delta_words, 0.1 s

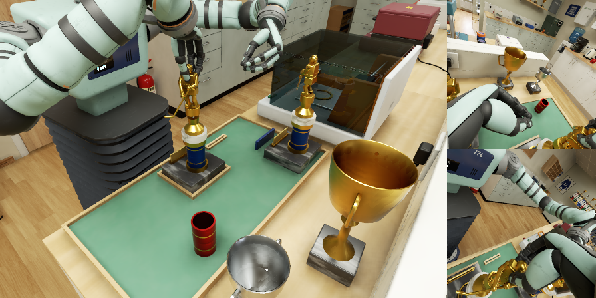R -68 211 529, -1 100 4, 34 -3 94, 14, tips 11 26 104, 17 52 105, 4 53 105. L 49 208 577, -75 48 -45, -63 -33 71, 0, tips 12 -34 104, 18 -42 105, 3 -40 105. Camera 1351, 0 60 80, 100 1 0

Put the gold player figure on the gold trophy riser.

R down 5 close 14t505535481i500476488m500487494 L right 0t500496499i500503499m500501500
